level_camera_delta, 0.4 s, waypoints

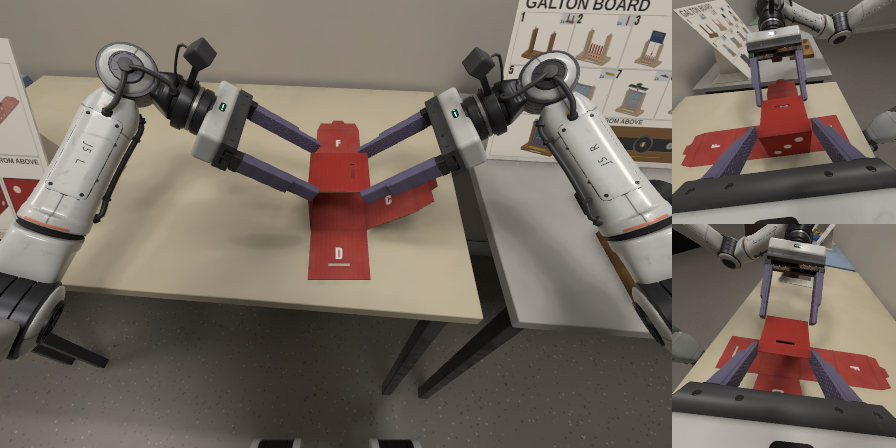R 53 340 379, -82 57 0, 0 0 100, 94. L -42 329 379, 82 57 1, 1 0 -100, 101. Base. Head 0 52. Camera 435, 0 78 62, 100 0 0

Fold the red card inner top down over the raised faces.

R500500500499500500497 L503503500500500500510 B500500500 E500500
